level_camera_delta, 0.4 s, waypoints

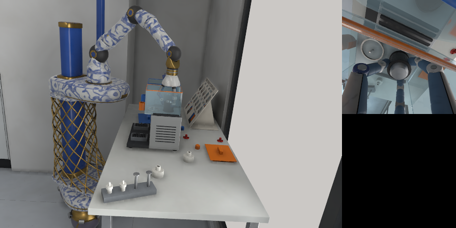R 24 390 1330, -1 100 0, 100 1 -10, 43, tips 0 -30 146, 28 13 146, -22 17 146. Base. Camera 1349, 3 32 95, 100 -9 0

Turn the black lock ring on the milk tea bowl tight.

R501499501500489500504t500497500i502501500m498501500
